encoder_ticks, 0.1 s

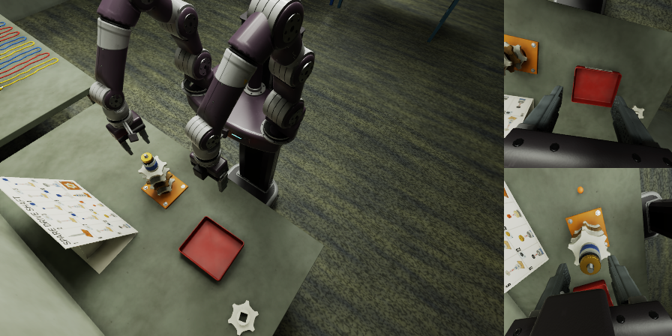R joints -1 10 21 113 -1 36 99, 387 -188 311, 0 -1 -100, -99 13 0, 58. L joints -11 2 19 118 0 41 11, 354 131 353, 1 0 -100, 0 100 0, 71. Torso joints 797. Base. Camera 585 408 1001, -45 -27 -85, -57 82 4
2042,2166,2286,3334,2039,2454,3169,58,1922,2066,2260,3393,2051,2515,2172,71,797,0,0,2048

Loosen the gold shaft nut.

2003,2193,2305,3326,2048,2413,3241,58,1922,2066,2260,3393,2052,2515,2172,71,797,0,0,2048
